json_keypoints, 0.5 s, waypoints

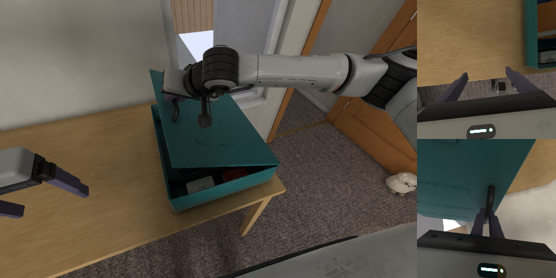R 596 -17 1029, 69 36 -63, -7 90 43, 14. L 364 270 978, 17 2 -99, 11 -99 0, 112. Base. Head -14 49. Camera 146 -19 1335, 64 -16 -75, -25 -97 0
{"right": {"points": [513.3, -60.1, 1104.8, 597.1, -32.0, 1021.8, 594.6, -1.7, 1036.5]}, "left": {"points": [343.7, 267.3, 1096.3, 371.1, 203.7, 978.0, 357.2, 335.4, 978.1]}, "base": [0.0, 0.0, 0.000], "head": [-0.250, 0.849]}

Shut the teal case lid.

{"right": {"points": [509.9, -30.7, 1070.0, 592.6, -6.4, 986.0, 591.0, 12.5, 992.2]}, "left": {"points": [343.2, 267.3, 1096.6, 370.7, 203.6, 978.3, 356.8, 335.3, 978.4]}, "base": [-0.1, 0.0, 0.000], "head": [-0.249, 0.849]}
